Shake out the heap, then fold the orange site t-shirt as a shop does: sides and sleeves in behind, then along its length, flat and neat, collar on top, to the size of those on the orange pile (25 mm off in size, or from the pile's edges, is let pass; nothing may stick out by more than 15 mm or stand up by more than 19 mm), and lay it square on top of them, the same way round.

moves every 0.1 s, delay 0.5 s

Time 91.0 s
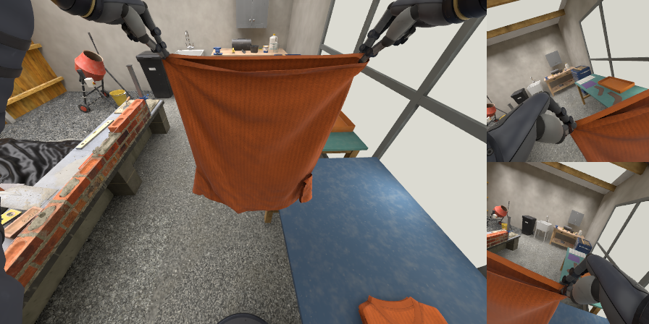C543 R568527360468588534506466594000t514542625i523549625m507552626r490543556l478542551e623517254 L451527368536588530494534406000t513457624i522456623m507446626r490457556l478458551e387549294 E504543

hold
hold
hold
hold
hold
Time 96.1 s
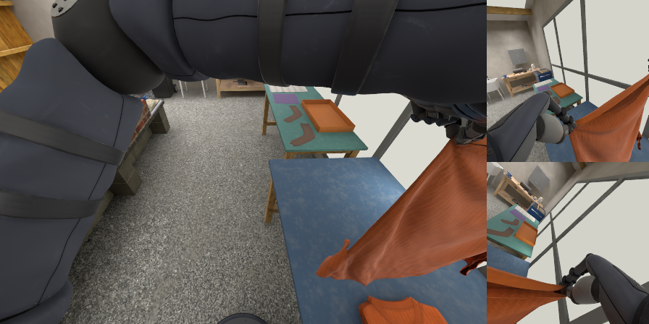C543 R691537301525592531528463588000t514542625i523549625m507552626r490543556l478542551e639559223 L575537297556582509477526406000t512457623i522457623m507446626r490457556l478458551e468513301 E504543

hold
hold
hold
hold
hold
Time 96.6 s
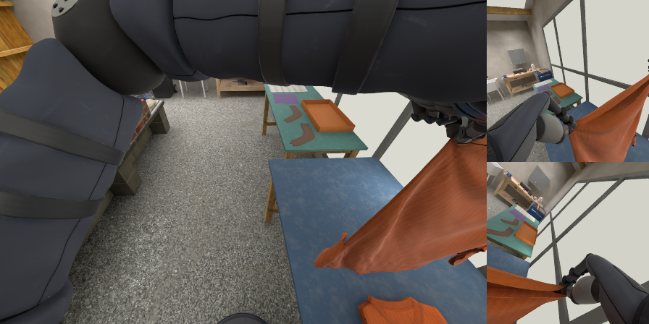C543 R691537301525592531528463588000t514542625i523549625m507552626r490543556l478542551e639559223 L575537297556582509477526406000t512457623i522457623m507446626r490457556l478458551e468513301 E504543

hold
E493501
E471505
E439510
E408516
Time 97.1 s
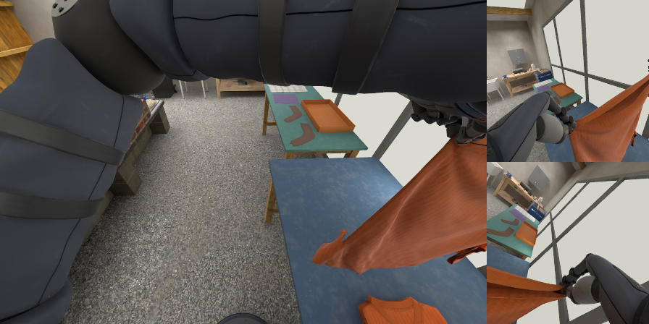C543 R691537301525592531528463588000t514542625i523549625m507552626r490543556l478542551e639559223 L575537297556582509477526406000t512457623i522457623m507446626r490457556l478458551e468513301 E504543

E388519
E386520
E403517
E436511
hold
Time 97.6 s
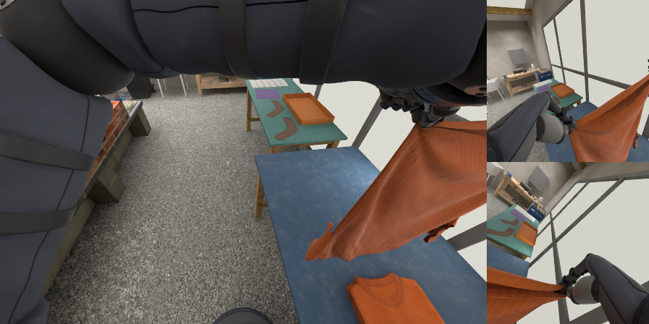C546 R664536349516592536504463593000t514542625i523549625m507552626r490543556l478542551e635558260 L554536314552582524503526403000t512457623i522457623m507446626r490457556l478458551e449512290 E489546

hold
hold
hold
hold
hold
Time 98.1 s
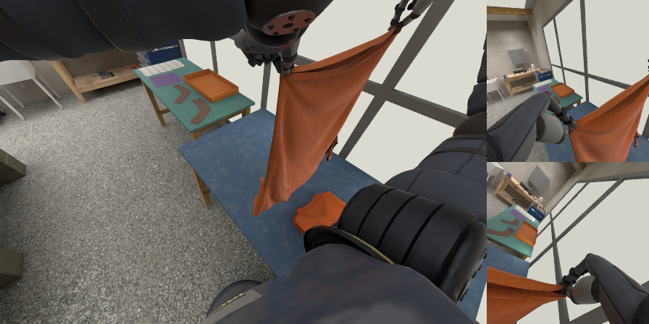C550 R602535405500592540466463586000t514542625i523549625m507552626r490543556l478542551e611556312 L515535329538582542541526413000t512457623i522457623m507446626r490457556l478458551e429511265 E465550

hold
hold
hold
hold
hold
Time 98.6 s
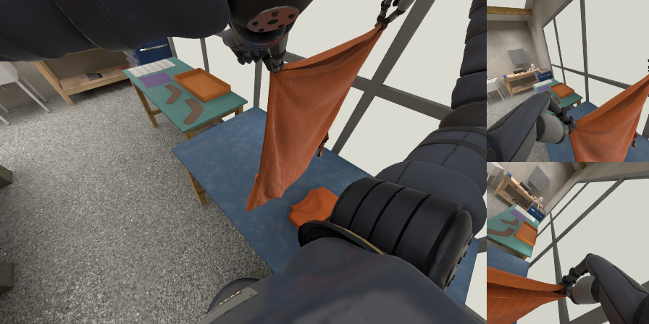C550 R601535406499592540466463586000t514542625i523549625m507552626r490543556l478542551e610556313 L514535329538582543542526413000t512457623i522457623m507446626r490457556l478458551e428511264 E465550

hold
hold
hold
hold
hold
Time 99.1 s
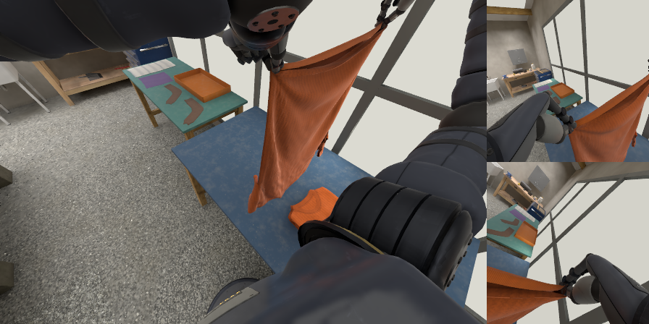C550 R601535406499592540466463586000t514542625i523549625m507552626r490543556l478542551e610556313 L514535329538582543542526413000t512457623i522457623m507446626r490457556l478458551e428511264 E465550

hold
R500504497 L501505496e499498498
R500509496 L500511495e498495496
R494515503502501501500 L494515503501501500500e495492492
R486519513504502501500 L486518513502501500500e493490489
R481521519505502500500 L481520519502500501500e493493491
R480521521505501500500 L479520521502500501500e492502498
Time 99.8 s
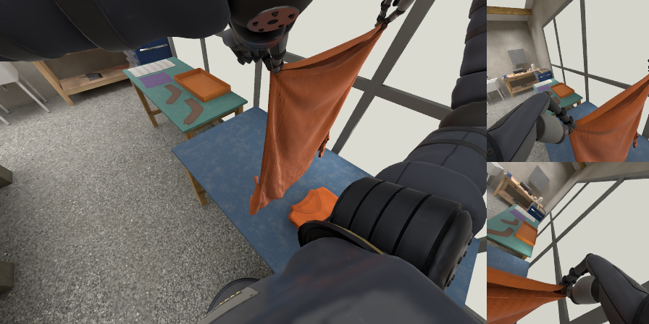C550 R601535406500592540466463586000t514542625i523549625m507552626r490543556l478542551e611557312 L514535329538582543542526413000t512457623i522457623m507446626r490457556l478458551e428510264 E465550

R481521520504501500500 L481521520502500501500e490510504
R483521519504501500500 L482522519502500501500e490514506
R484523518505502500500 L484523518502499501500e491515507
R485524516505502500500 L484523517503499501500e489522510
R484524516505502500500 L485524516503500501500e486533514
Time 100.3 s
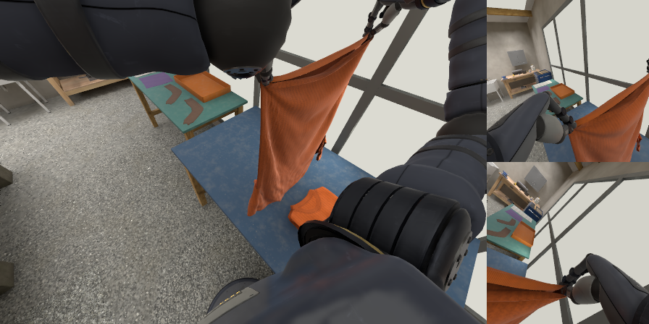C550 R594545413500589545468457584000t514542625i523549625m507552626r490543556l478542551e612562310 L507545336537581545541529414000t512457623i522457623m507446626r490457556l478458551e425507261 E465550

R483524517504502500500 L484525517502500501500e485540514
R483524517504501500500 L483524518502499501500e487538511
R484524517505501500500 L483524517503499501500e489533508
R484524516505502500500 L484524516503499501500e489533506
R485524515504502500500 L485524516503499501500e490535505
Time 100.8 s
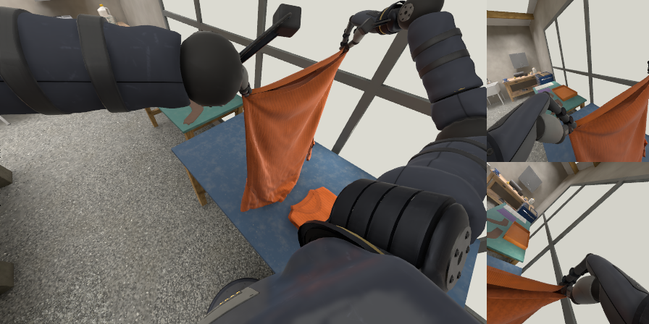C550 R586557422501586551470451582000t514542625i523549625m507552626r490543556l478542551e612563309 L499556345536580548541533415000t512457623i522457623m507446626r490457556l478458551e419519266 E465550

R485524516504502500500 L485524516503500502500e491538504
R485524517505502500500 L484524517e493537503
R484524517505502500500 L483524517502499501500e495537502
R484524517504502500500e488488516 L483524517503499501500e495533501
R484524517504502500500 L484525517503500501500
